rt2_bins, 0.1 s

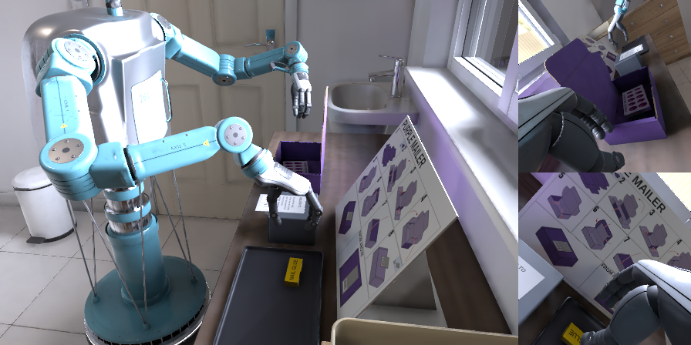R 588 -351 116, 5 -1 -100, 100 -2 5, 48, tips 15 14 125, 21 78 126, 4 77 125. L 543 257 136, -7 -23 -97, -48 86 -17, 30, tips 15 -24 125, 21 -69 126, 4 -70 126. Base. Camera 657 -1038 586, -17 87 -46, 98 18 -4

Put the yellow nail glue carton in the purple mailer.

0 128 120 123 128 131 127 146 128 129 128 128 128 128 128 128 128 128 128 128 128 128 128 175 128 128 128 128 128 128 128 128 128 128 128 128
